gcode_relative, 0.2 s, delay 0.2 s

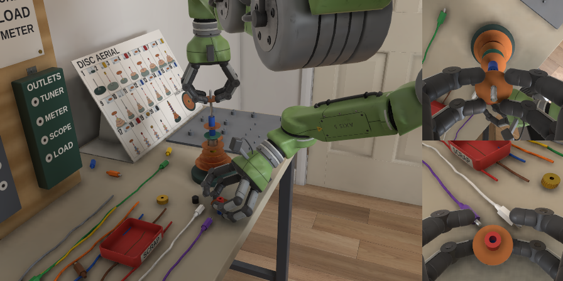R 471 40 21, 25 79 -56, 95 -30 0, 32, tips 18 -24 131, 18 24 130, -18 23 130, -18 -23 130. L 590 -67 197, 0 0 -100, -56 -83 0, 18, tips 18 18 131, 18 -15 131, -18 -14 131, -18 15 130. Base. Camera -74 488 520, 69 -57 -44, -65 -76 -4

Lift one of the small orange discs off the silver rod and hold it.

T2 G91 G1 X0.2 Y0.4 Z11.5 A0.0 B0.0 C0.0 S2.6
